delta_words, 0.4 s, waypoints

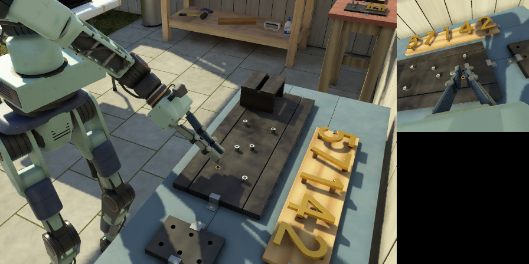R 40 564 678, 71 63 -32, -40 -1 -91, 12. Base. Camera 633, 0 60 80, 100 0 0

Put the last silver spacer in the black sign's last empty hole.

R right 1 down 4 away 1 tipaway 0 close 12 B500500500
